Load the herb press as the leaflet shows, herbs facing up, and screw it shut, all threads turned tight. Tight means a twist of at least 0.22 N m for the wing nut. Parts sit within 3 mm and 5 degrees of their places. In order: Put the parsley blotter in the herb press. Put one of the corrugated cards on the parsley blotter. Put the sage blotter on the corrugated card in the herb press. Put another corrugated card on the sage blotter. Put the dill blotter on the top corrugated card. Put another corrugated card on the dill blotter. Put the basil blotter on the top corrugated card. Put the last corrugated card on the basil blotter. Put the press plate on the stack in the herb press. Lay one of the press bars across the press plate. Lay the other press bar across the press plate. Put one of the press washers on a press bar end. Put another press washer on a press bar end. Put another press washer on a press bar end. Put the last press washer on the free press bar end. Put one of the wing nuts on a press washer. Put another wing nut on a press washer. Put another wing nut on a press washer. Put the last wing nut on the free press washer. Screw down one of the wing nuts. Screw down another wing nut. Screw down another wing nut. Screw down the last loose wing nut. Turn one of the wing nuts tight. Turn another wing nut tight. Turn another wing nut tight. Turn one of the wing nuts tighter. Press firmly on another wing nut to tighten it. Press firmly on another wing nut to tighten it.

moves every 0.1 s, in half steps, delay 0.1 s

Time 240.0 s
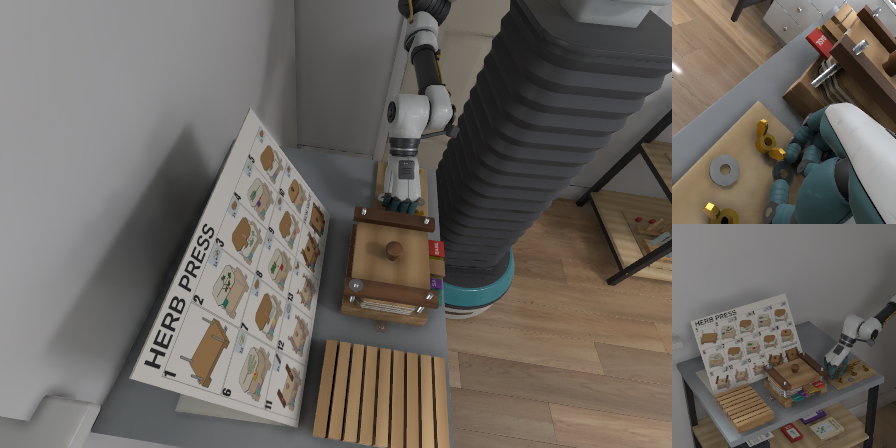C554 R551653371500600500504500400009t518530607i518563608m506543575r490540566l479539560e561579470

Ri501496498
Rt501505498i501495498m500500497r500500497l501500497
Ri501494498m500500497r500500497
Rm500500497r500500497l501501497
Rm500500497r500500497
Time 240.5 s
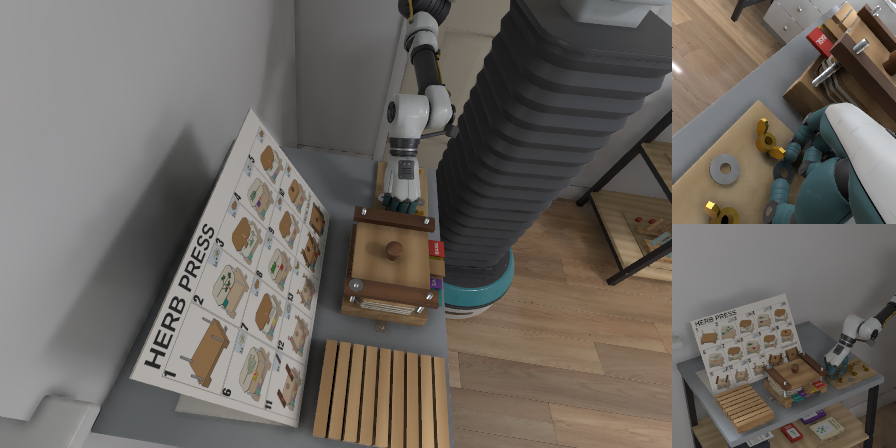C554 R551653371500600500504500400008t518530606i518563607m506544570r490540562l479539556e561579470

hold
Rm500500497r500500497l500500498
hold
R503494499m500500497r500501498l500500498
R501484498
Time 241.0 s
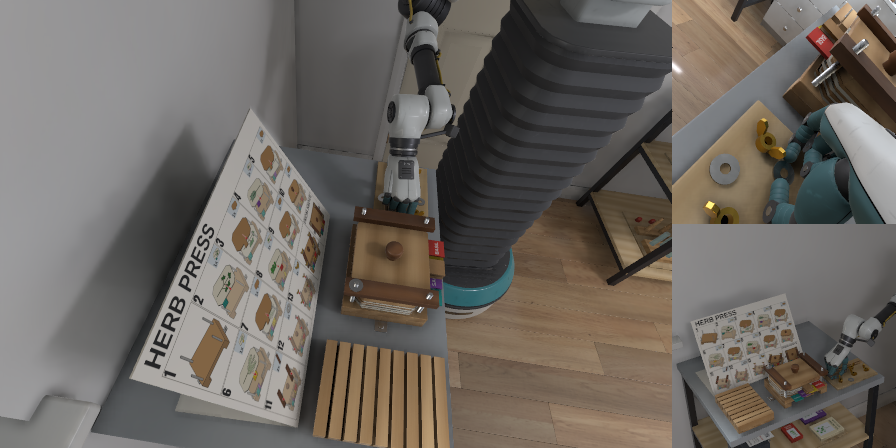C554 R551653371500600500504500400008t518530606i518563608m507544566r491540558l479540553e561579470

R497468496500502500500
R493454492500506500500m500501498r499501499l500501499
R483438482502514501500
R470424471502522501500
R457416461500530500500m500501500r500501499l500501499
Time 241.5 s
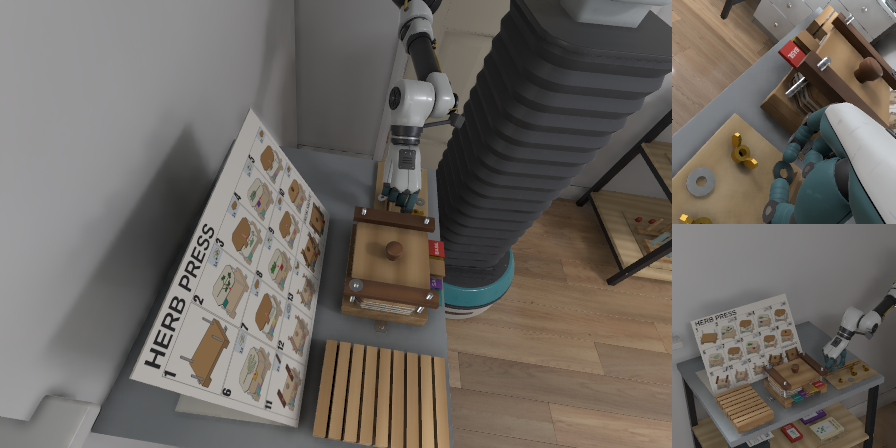C554 R548642369500600500497500400009t518530606i518563608m507545563r490541557l479541551e555574470

R447414454500536500500
R439428445499544502500
R434446440499548502500
R435474443500548500500
R441492448500542500500
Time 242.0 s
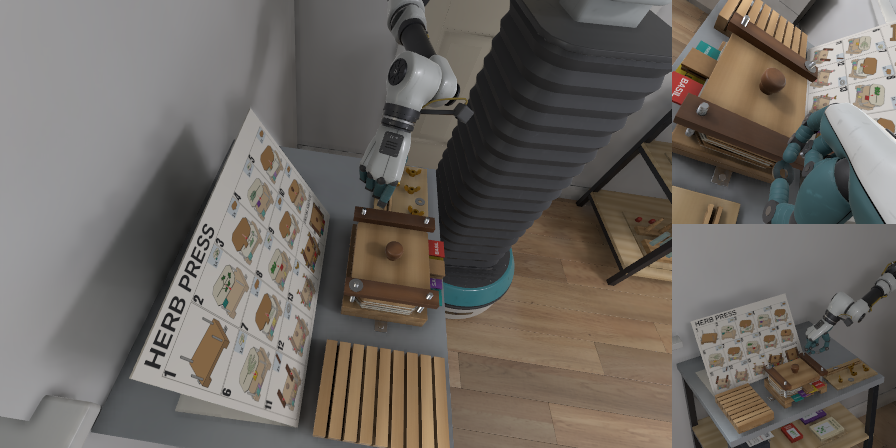C554 R533625356500600500462500407009t518530606i518563608m506545563r490542556l478542551e546567461

R462506464500530500500
R483508482501516503500
R494506494501506503500
hold
hold
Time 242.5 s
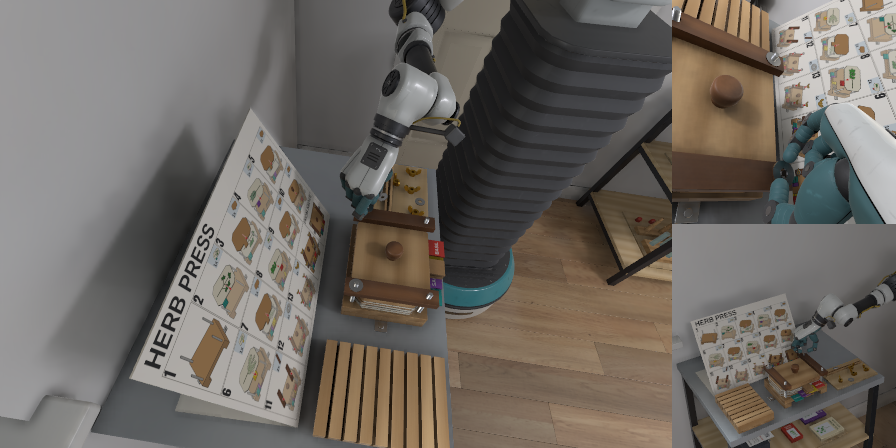C554 R525627350500600501446500416009t518530606i518563608m506545563r490542556l478542551e553576450

hold
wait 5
R502498501500502500500
R497498501
R496498500
R498498499
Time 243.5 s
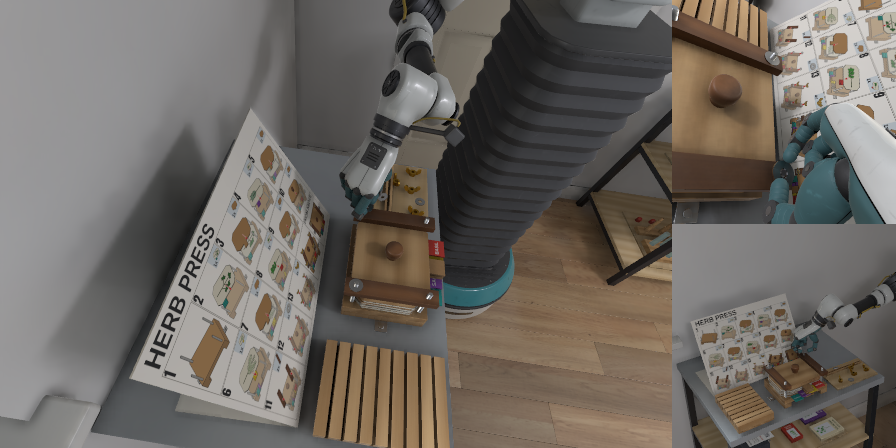C554 R525627350500600500445500417009t518530606i518563608m506545563r490542556l478542551e553576450

R501500498
R503504499
R503508499
R503508499
R502508501
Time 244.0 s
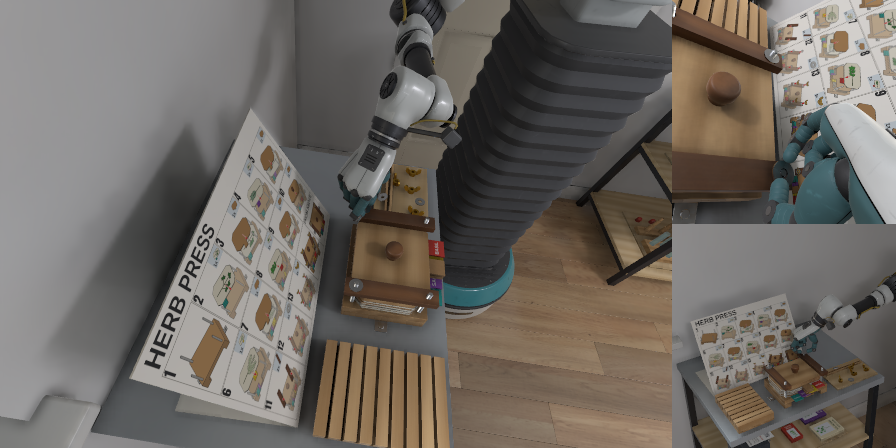C554 R525628350500600500445500417009t518530606i518563608m506545563r490542556l478542551e554577450

R502508501
R502506501
R503502499
hold
hold
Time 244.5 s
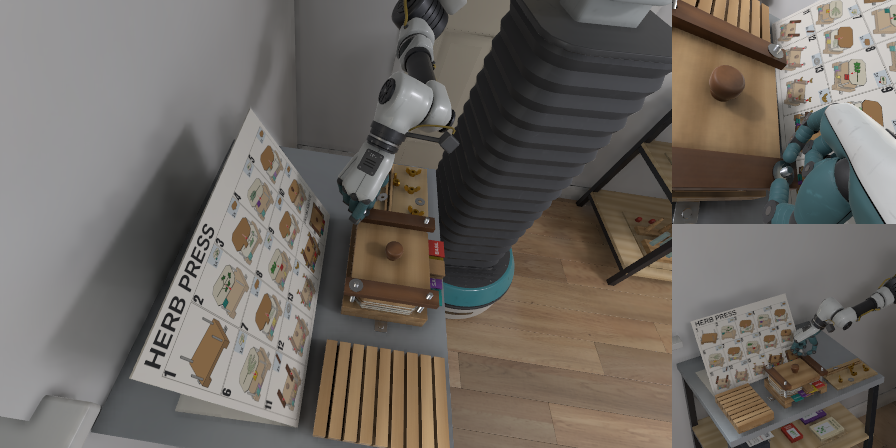C554 R525630350500600500445500417009t518530606i518563608m506545563r490542556l478542551e555578450

Rt500503499i501495498r500501500
Rt500501499i500498499
Rt500499500i500501500r500499500
Rt500496500i500503500r500499500
Rt500494501i500505500
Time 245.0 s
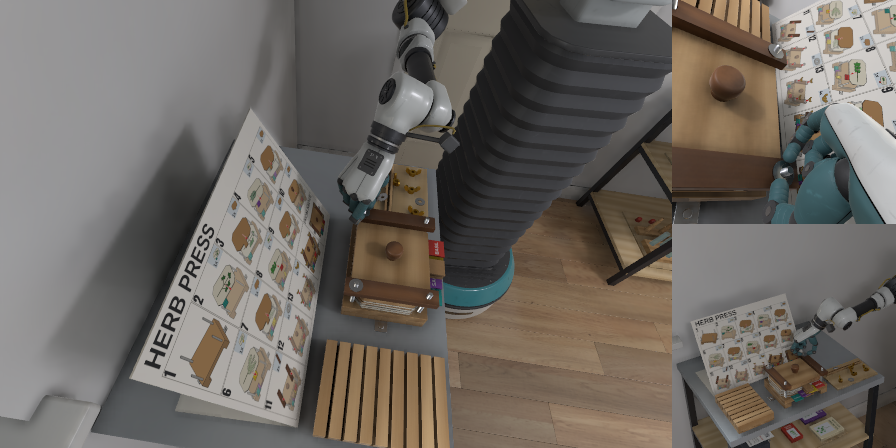C554 R525630350500600500445500417010t518530606i518563608m506545563r490542556l478542550e555578450

Rt499496500
Ri499503500
hold
R502494501m500499505r500500503l501498502
R504486500m500498507r500499503l500498505
R510474503m500498507r500499507l500499504
